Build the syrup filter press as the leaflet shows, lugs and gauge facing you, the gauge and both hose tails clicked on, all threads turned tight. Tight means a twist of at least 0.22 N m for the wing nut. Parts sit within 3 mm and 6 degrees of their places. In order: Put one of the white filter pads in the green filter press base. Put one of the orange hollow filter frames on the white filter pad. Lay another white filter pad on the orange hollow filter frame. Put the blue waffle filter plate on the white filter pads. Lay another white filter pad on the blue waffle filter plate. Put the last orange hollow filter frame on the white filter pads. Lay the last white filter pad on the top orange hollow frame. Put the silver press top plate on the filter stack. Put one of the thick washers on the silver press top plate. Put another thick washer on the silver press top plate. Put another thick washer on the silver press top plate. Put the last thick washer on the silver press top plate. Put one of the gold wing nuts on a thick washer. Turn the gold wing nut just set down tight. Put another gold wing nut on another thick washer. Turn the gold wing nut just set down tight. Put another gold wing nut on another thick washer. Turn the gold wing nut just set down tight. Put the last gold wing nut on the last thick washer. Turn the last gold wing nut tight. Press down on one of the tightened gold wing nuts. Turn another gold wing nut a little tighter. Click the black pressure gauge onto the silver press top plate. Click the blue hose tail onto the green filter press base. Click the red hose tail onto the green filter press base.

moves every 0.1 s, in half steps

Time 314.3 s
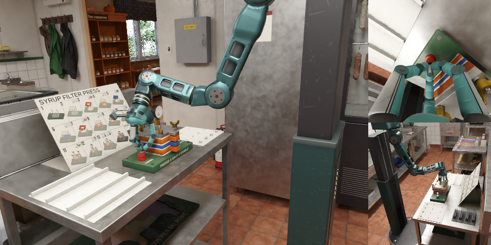C516 R454590494498600498543503590008t500489651i511506651m489506651e525544492

R501520502t501511494i489495494m515496492
R503524501t501511494i489495495m515497493
R503526501t501511495i490496496m514497494
R503528501t500509496i489494494m513493493
R503526501
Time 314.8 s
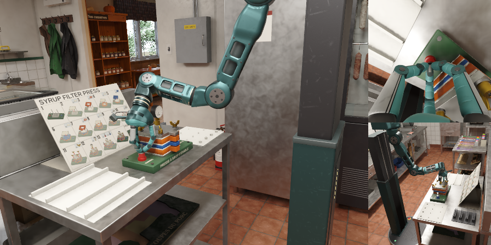C516 R453592494497600498543503590008t500489651i511507650m490506651e525544492

hold
hold
R503516501
R503506501
R503500501
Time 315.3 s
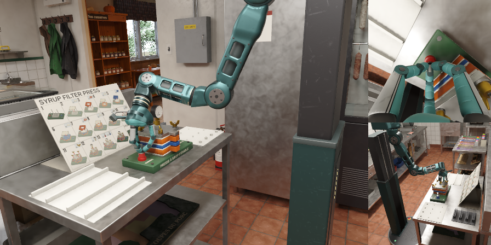C516 R453591494498600498543502590008t500489651i511507650m490506651e525544492

R503496501
R504494499
hold
R503496501
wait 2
Rt500505498i494496497m507496497
R503498501t500501500i499500500m501500500
Rt500499500i501500500m499500500
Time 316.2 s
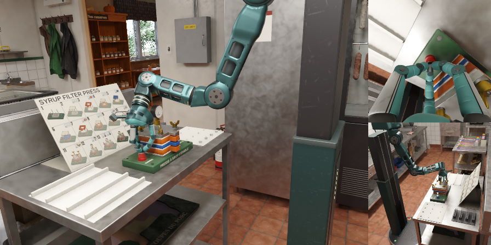C516 R454591494498600498543502590009t500488652i512507651m489506652e525544492

Rt500498500i501501500m499501500
Rt500498499i502501499m498501499
Rt500498499i502501499m497502499
Rt500492500i507504500m493504500
Rt500492501i507504501m493504501
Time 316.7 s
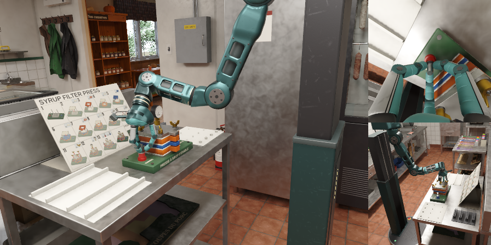C516 R454591494498600498543502590018t500484651i516509651m486508651e525544492

Ri505503502
Rt500496500i502501501m496502501
R500492500t500496500i502501501m496502501
R499480498i502501500
R495464493
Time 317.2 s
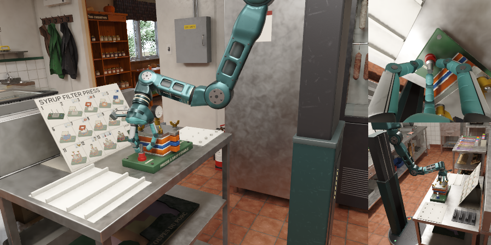C516 R454589494499600498543502590033t500475652i522512653m479512652e525544492

R491450487t500499500
R482440471m499501500
R475434457
R466432443502502499500
R462438439503502498500
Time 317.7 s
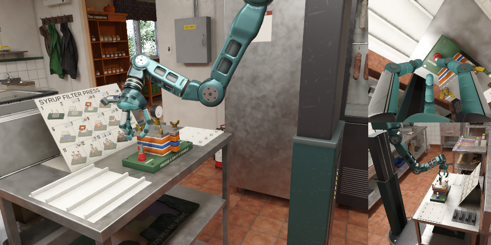C516 R449573485499600499544502590036t500474652i523513652m477513653e517541490

R468452447
R478468462
R490484482499500498500
hold
hold
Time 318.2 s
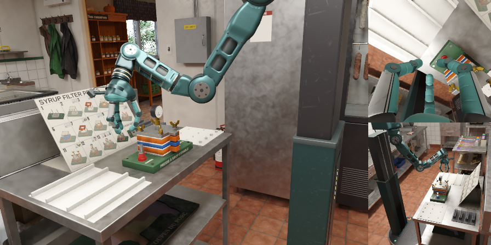C516 R444566477500600500544500590036t500474652i523513652m477513653e510537487

hold
hold
hold
R499502498
hold
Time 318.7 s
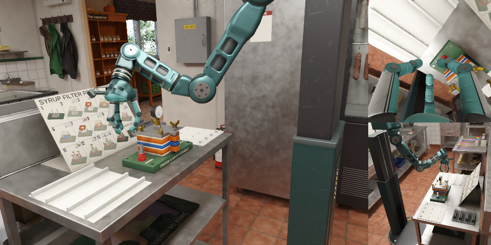C516 R444566477500600500544500590036t500474652i523513652m477513653e510538487

hold
hold
Rt500494500i505503500m495503500
Rt500489500i510506500m490506500
Rt500484500i514508500m486508500
Rt500483500i516509500m484509500
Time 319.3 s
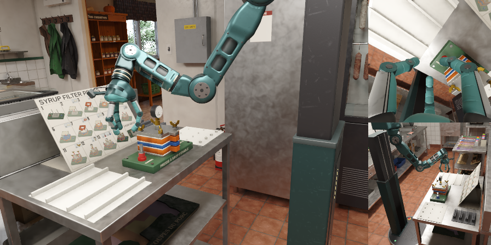C516 R443566477500600500544500590055t500464652i531518653m469518653e510538487

Rt500482500i516509500m484509500
Rt500482500i516509500m484509500
Rt500484500i515508500m485508500
hold
hold
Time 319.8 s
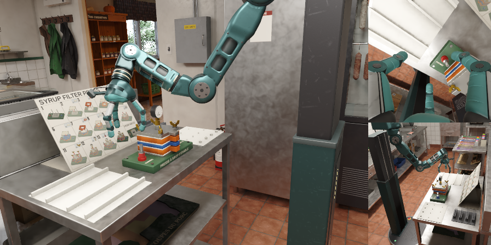C516 R443566477500600500544500590106t500438653i553531653m447531653e510538487

hold
hold
hold
hold
hold
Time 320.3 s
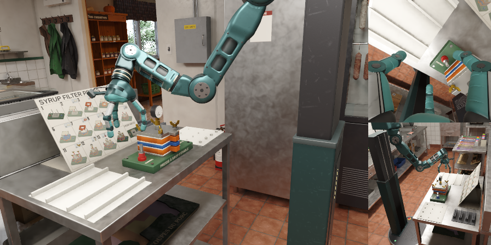C516 R444566477500600500544500590110t500437652i555532653m445532653e510538487

hold
hold
